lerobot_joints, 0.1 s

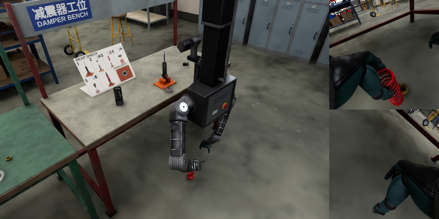R joints 11 35 -105 70 -44 -44 128, 140 -214 103, -10 -1 -99, 98 16 -11, 52, tips 15 1 125, 15 92 125, 6 44 74, -10 41 66. L joints -43 37 -53 96 -87 -38 130, 20 121 238, 3 -28 -96, -100 3 -4, 46, tips 16 -13 125, 23 -74 126, 6 -74 126, -10 -43 55. Torso joints 22. Base. Camera -766 1065 1748, 61 -52 -60, -67 -74 -3
{"right_j1.pos": 10.7, "right_j2.pos": 35.4, "right_j3.pos": -104.8, "right_j4.pos": 70.4, "right_j5.pos": -44.1, "right_j6.pos": -44.2, "right_j7.pos": 127.7, "right_grip.pos": 54, "right_thumb_x.pos": 15.1, "right_thumb_y.pos": 0.9, "right_thumb_z.pos": 124.6, "right_index_x.pos": 15.1, "right_index_y.pos": 92.1, "right_index_z.pos": 125.5, "right_middle_x.pos": 6.0, "right_middle_y.pos": 43.7, "right_middle_z.pos": 74.4, "right_ring_x.pos": -9.9, "right_ring_y.pos": 40.5, "right_ring_z.pos": 66.2, "left_j1.pos": -42.7, "left_j2.pos": 36.7, "left_j3.pos": -53.4, "left_j4.pos": 95.7, "left_j5.pos": -87.3, "left_j6.pos": -38.1, "left_j7.pos": 130.0, "left_grip.pos": 48, "left_thumb_x.pos": 15.7, "left_thumb_y.pos": -13.1, "left_thumb_z.pos": 124.7, "left_index_x.pos": 23.5, "left_index_y.pos": -74.1, "left_index_z.pos": 125.7, "left_middle_x.pos": 6.5, "left_middle_y.pos": -73.7, "left_middle_z.pos": 125.6, "left_ring_x.pos": -9.9, "left_ring_y.pos": -42.9, "left_ring_z.pos": 55.5, "t1.pos": 21.9, "forward.pos": 0.0, "left.pos": 0.0, "turn_left.pos": 0.0}

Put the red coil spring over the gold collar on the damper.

{"right_j1.pos": 10.6, "right_j2.pos": 35.5, "right_j3.pos": -104.8, "right_j4.pos": 70.4, "right_j5.pos": -44.2, "right_j6.pos": -44.2, "right_j7.pos": 127.8, "right_grip.pos": 54, "right_thumb_x.pos": 15.1, "right_thumb_y.pos": 1.0, "right_thumb_z.pos": 124.6, "right_index_x.pos": 14.8, "right_index_y.pos": 91.7, "right_index_z.pos": 125.6, "right_middle_x.pos": 6.0, "right_middle_y.pos": 43.7, "right_middle_z.pos": 74.4, "right_ring_x.pos": -9.9, "right_ring_y.pos": 40.5, "right_ring_z.pos": 66.3, "left_j1.pos": -42.9, "left_j2.pos": 36.7, "left_j3.pos": -53.4, "left_j4.pos": 95.9, "left_j5.pos": -87.2, "left_j6.pos": -38.2, "left_j7.pos": 129.9, "left_grip.pos": 33, "left_thumb_x.pos": 19.3, "left_thumb_y.pos": -48.2, "left_thumb_z.pos": 115.6, "left_index_x.pos": 21.5, "left_index_y.pos": -56.1, "left_index_z.pos": 121.5, "left_middle_x.pos": 5.9, "left_middle_y.pos": -57.7, "left_middle_z.pos": 120.6, "left_ring_x.pos": -9.9, "left_ring_y.pos": -42.1, "left_ring_z.pos": 56.0, "t1.pos": 22.1, "forward.pos": -13.3, "left.pos": -0.7, "turn_left.pos": 4.8}
